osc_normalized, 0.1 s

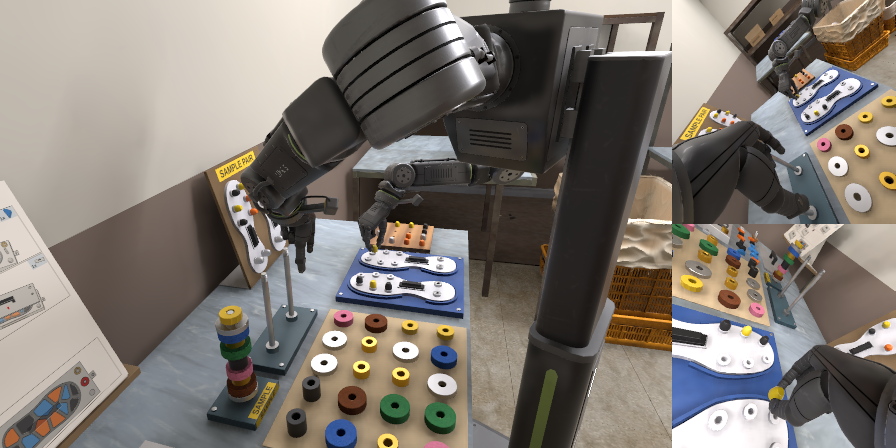R 373 -16 78, 0 -1 -100, 26 96 -1, 5, tips 13 27 104, 13 51 104, 6 38 53, -9 35 47, -18 35 43. L 264 342 238, 0 0 -100, -54 84 0, 38, tips 13 -5 104, 12 -73 105, 5 -36 63, -9 -33 55, -18 -33 50. Base. Camera -195 779 572, 61 -69 -40, -76 -65 -3

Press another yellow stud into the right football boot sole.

[-0.016, 0.090, -0.032, 0.000, 0.000, 0.000, 1.00, 0.000, 0.000, 0.000, 0.000, 0.000, 0.000, 0.000, 0.000, 0.000, 0.000, 0.000, 0.000, 0.000, 0.000, 0.000, 0.000, 0.000, 0.000, 0.000, 0.000, 0.000, 0.07, 0.000, 0.000, 0.000, 0.000, 0.000, 0.000, 0.000, 0.000, 0.000, 0.000, 0.000, 0.000, 0.000, 0.000, 0.000, 0.000, 0.000, 0.000]
